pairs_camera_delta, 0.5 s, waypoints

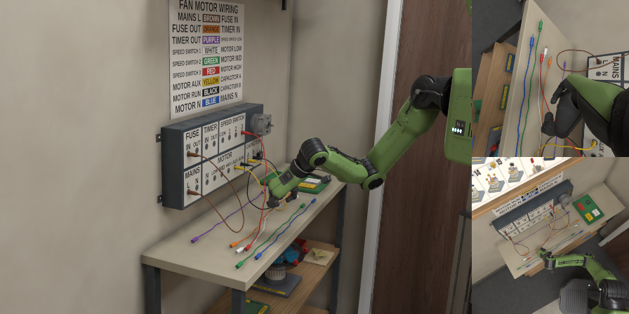R 147 149 1559, 2 60 80, -91 35 -23, 11, tips 18 28 106, 18 66 108, 7 44 74, -10 40 66. Base. Camera 647, 2 -97 -25

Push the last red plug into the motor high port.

position x=-31 y=+75 z=-53 rotation rx=-28.6 ry=+19.9 rz=+17.1 grip=-1 thumb thumb_x=+1 thumb_y=+1 thumb_z=+0 index index_x=+0 index_y=+0 index_z=+0 middle middle_x=+0 middle_y=+0 middle_z=+0 ring ring_x=+0 ring_y=+0 ring_z=+0 | base forward=+0 left=+0 turn_left=+0.1
